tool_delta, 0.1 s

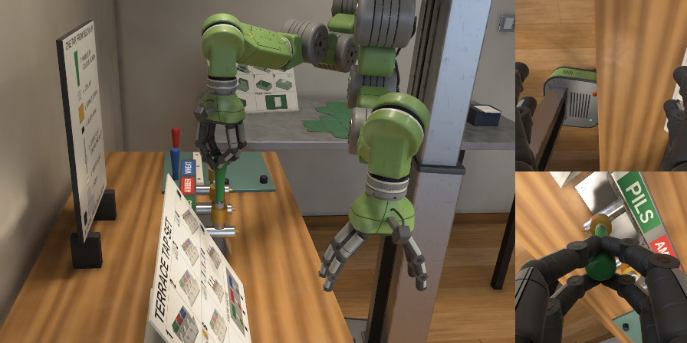R -61 397 983, 0 100 0, -91 0 42, 0, tips 19 -5 145, 18 6 146, -18 5 145, -18 -7 146. L 203 460 673, 0 100 0, -100 0 -7, 126, tips 18 74 147, 18 -74 147, -18 -74 147, -18 74 147. Base. Camera 648, 2 39 92, 100 -4 0

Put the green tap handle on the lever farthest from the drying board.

R500500503500500500501t499516491i500474485m500479488r500524486 L500500500 B500500500
